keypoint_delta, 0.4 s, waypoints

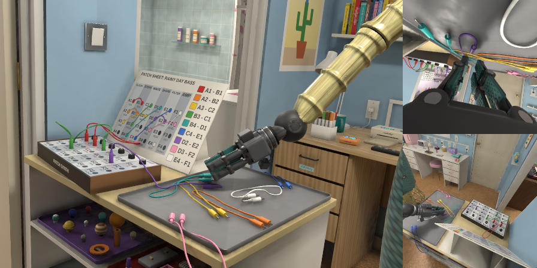R 63 333 1032, -83 53 -15, 18 0 -98, 17. Base. Camera 1217, 2 23 97, 100 -8 0

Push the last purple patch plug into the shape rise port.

R500520505501501495500501504 B500500500
